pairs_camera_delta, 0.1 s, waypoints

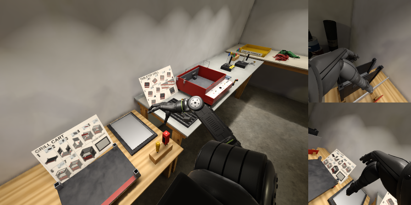R 16 75 654, -52 67 53, -81 -59 -5, 81, tips 13 -10 103, 18 89 104, 3 90 105, -11 90 102, -24 88 86. L -700 432 254, -37 7 93, 84 -41 36, 81, tips 13 10 103, 18 -89 104, 3 -90 105, -11 -90 102, -24 -88 86. Base. Head -49 39. Camera 974, 0 -78 -63

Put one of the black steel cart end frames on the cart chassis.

R: position x=+0 y=+0 z=+0 rotation rx=+0.2 ry=+0.1 rz=+0.1 thumb thumb_x=+0 thumb_y=+0 thumb_z=+0 index index_x=+0 index_y=+0 index_z=+0 middle middle_x=+0 middle_y=+0 middle_z=+0 ring ring_x=+0 ring_y=+0 ring_z=+0 little little_x=+0 little_y=+0 little_z=+0 | L: position x=-21 y=+38 z=+26 rotation rx=-9.6 ry=-6.1 rz=-7.6 thumb thumb_x=+0 thumb_y=+0 thumb_z=+0 index index_x=+0 index_y=+0 index_z=+0 middle middle_x=+0 middle_y=+0 middle_z=+0 little little_x=+0 little_y=+0 little_z=+0 | base forward=+0 left=+0 turn_left=+0.0 | head pan=+0.9 tilt=+0.0
